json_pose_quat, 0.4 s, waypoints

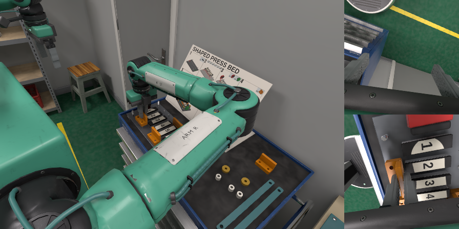R 491 107 69, -1 0 -100, 98 -20 -1, 8. L 297 380 275, 0 0 -100, 0 100 0, 110. Base. Camera 108 -388 593, 58 50 -64, 69 -73 5
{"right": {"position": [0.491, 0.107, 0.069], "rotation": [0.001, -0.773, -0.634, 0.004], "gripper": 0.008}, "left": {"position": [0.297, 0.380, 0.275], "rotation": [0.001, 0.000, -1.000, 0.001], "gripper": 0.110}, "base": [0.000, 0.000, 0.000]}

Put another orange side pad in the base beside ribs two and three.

{"right": {"position": [0.491, 0.108, 0.059], "rotation": [-0.002, -0.770, -0.638, 0.002], "gripper": 0.000}, "left": {"rotation": [0.000, 0.000, -1.000, 0.000]}}
